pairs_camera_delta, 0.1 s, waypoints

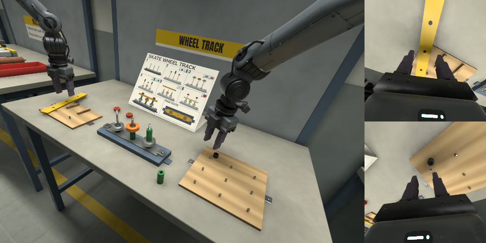R 106 70 585, -20 81 55, 57 55 -61, 38. L -566 -143 797, -14 86 49, 97 22 -9, 56. Base. Camera 1255, 14 -86 -49

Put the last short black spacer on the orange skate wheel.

R: position x=+24 y=+11 z=+9 rotation rx=-4.5 ry=+5.4 rz=-0.7 | L: position x=+1 y=+0 z=-1 rotation rx=+0.1 ry=-0.4 rz=-0.3 | base forward=+0 left=+0 turn_left=-0.1
